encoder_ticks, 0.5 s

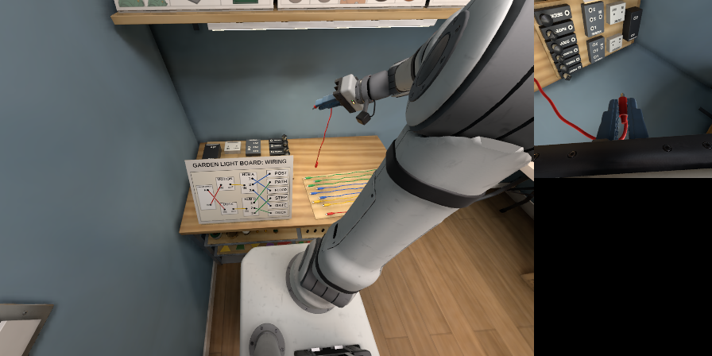R joints 31 3 115 60 67 -55, 523 -72 446, 52 62 -58, -14 74 66, 10. Torso joints 520. Base. Camera -3 144 772, 59 -4 -80, -7 -100 0
2404,2084,3353,2733,2814,1422,10,520,0,0,2048

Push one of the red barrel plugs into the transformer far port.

2166,2151,3294,2839,2657,1425,0,520,0,0,2048
